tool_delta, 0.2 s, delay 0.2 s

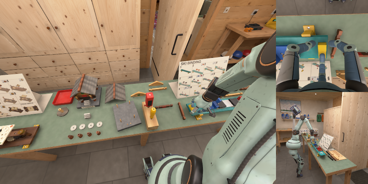R 395 599 317, 1 100 3, -92 0 39, 40, tips 0 -28 146, 25 15 146, -23 14 142. Base. Head -9 52. Camera 678, 0 78 62, 100 0 0

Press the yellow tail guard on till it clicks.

R504498518501503500502t500500500i500500500m497499507 B500500500
